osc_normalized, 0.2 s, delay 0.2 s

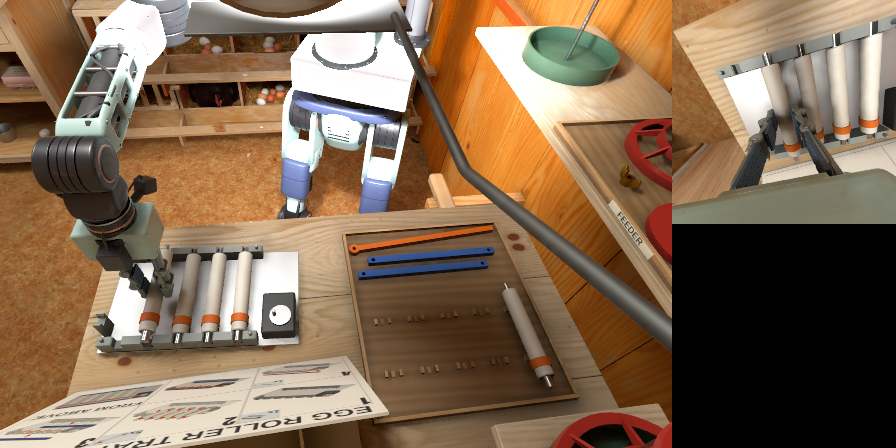R 626 -158 52, 0 0 -100, -35 94 0, 24. Base. Camera 871 215 662, -60 -15 -78, -29 96 4

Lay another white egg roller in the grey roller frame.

[-0.001, -0.001, -0.026, 0.000, 0.000, 0.000, 0.72, 0.000, 0.000, 0.000]
